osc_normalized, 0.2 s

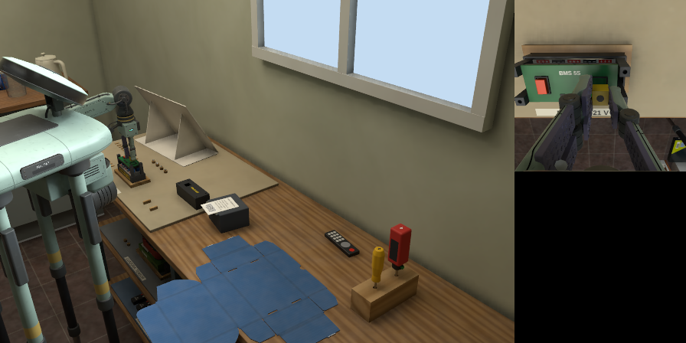R 537 199 130, 1 0 -100, -29 -96 0, 17. Base. Camera -576 -1372 980, 69 57 -45, 62 -78 -3

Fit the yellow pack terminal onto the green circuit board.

[0.006, 0.010, -0.019, 0.000, 0.001, 0.013, 0.85, 0.000, 0.000, 0.000]
